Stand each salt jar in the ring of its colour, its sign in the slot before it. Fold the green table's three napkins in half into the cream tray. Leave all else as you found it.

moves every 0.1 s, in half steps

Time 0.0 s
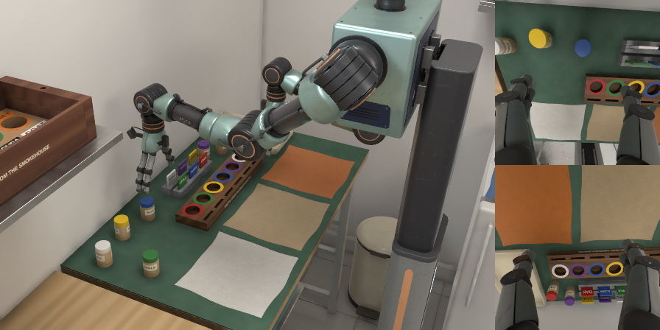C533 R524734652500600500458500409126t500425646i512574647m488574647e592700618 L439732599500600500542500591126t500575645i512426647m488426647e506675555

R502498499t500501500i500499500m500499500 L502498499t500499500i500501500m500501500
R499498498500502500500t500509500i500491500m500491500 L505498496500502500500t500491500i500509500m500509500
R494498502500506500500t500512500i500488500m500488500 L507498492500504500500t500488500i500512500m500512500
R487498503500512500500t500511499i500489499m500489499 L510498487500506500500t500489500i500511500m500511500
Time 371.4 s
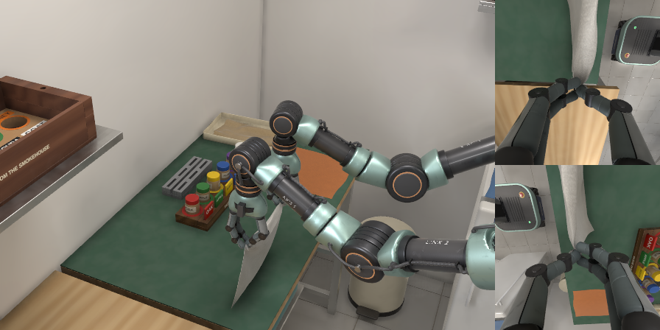C533 R524725562499600500410499544000t500496642i512506645m488505645e598693542 L502725519499600501590502456000t500507642i512497645m488495645e565694475

R504452499e498452504 L504452499e497452500
R504442499e495446504 L504442499e496446501
R502444499e495446504 L502444499e494448499
R502450499e495448504 L502450499e494450499
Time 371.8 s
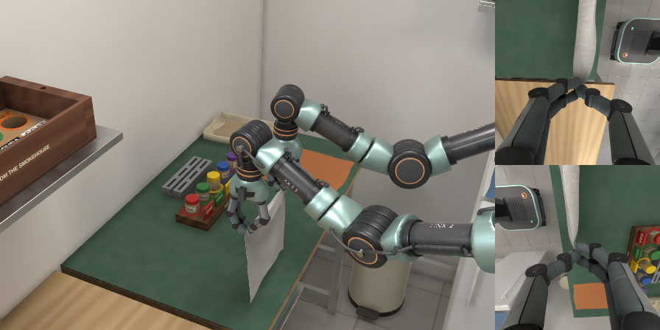C533 R525713562499600500410499544000t500496642i512506645m488505645e597684542 L503713519498600501590502456000t500507642i512497645m488495645e565685476

R502456499e498452504 L502454499e496452498
R503454498e498452504 L502454499e497452500
R504454499e498450504 L503454498e497452500
R504452499e498450504 L503452498e497450500
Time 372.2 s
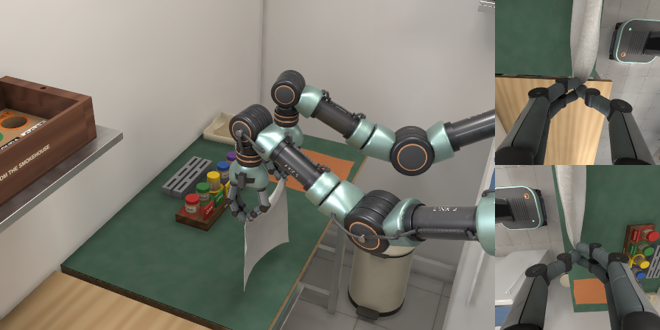C533 R525704562499600500410499544000t500496642i512506645m488505645e597675542 L503704519499600501590502456000t500507642i512497645m488495645e565675476

R503452500e498448504 L504452499e497450500
R502452499e498448504 L503452500e496450501
R502454499e498450504 L503454500e497452500
R503458498e498452504 L502456499e496454498
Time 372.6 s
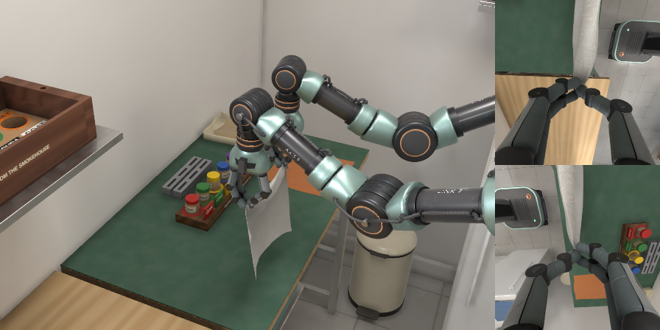C533 R525695562499600500410499544000t500496642i512506645m488505645e597666542 L503695519499600501590502456000t500507642i512497645m488495645e565666476

R504454499e498450504 L503454498e496452498
R504454499e498450504 L503454498e496450498
R504452499e498450504 L503454498e497450500
R503456498e498450504 L503454498e497452500
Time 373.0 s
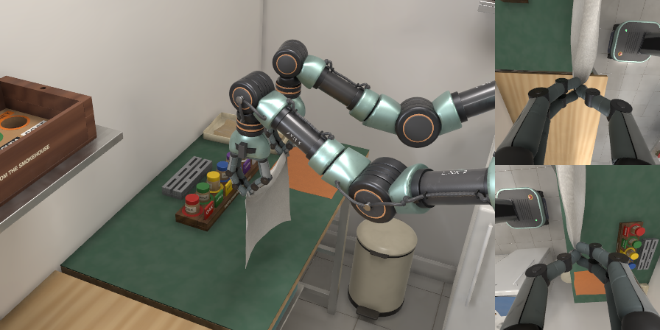C533 R525687562499600500410499544000t500496642i512506645m488505645e598656542 L503687519499600501590502456000t500507642i512497645m488495645e565657476

R502462499e498452504 L503462498e497454500
R502472499e498462504 L502472499e499464498
Re498478504 L503486500e497478500
hold
